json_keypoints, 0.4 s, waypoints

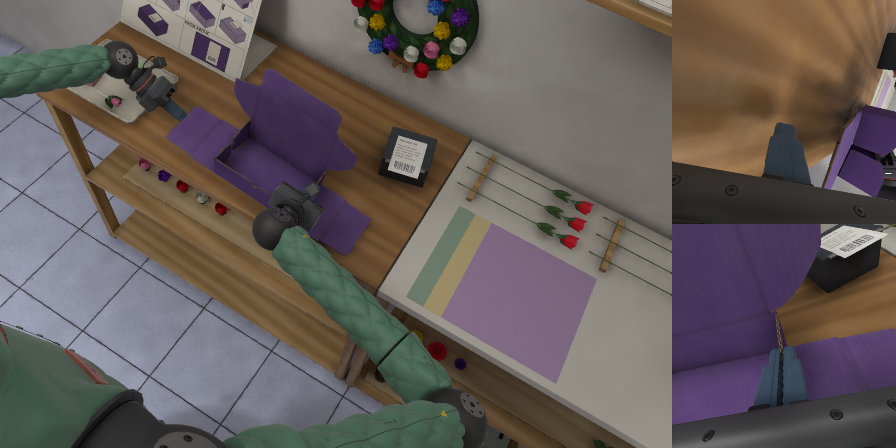R 776 -53 880, 89 3 -45, -4 -99 -15, 2. L 818 342 835, 10 -73 -67, -3 -68 74, 0. Base. Camera 83 -366 1987, 49 17 -85, 47 -88 10
{"right": {"points": [668.6, -57.1, 934.2, 776.3, -42.5, 882.2, 775.3, -64.5, 878.8]}, "left": {"points": [805.0, 430.2, 915.1, 817.3, 335.4, 841.9, 817.9, 348.9, 827.2]}, "base": [0.0, 0.0, 0.000]}

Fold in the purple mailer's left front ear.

{"right": {"points": [669.4, -56.5, 932.7, 777.0, -43.4, 880.1, 776.1, -63.6, 877.3]}, "left": {"points": [794.6, 390.2, 925.0, 809.2, 295.6, 852.0, 809.8, 309.1, 837.3]}}
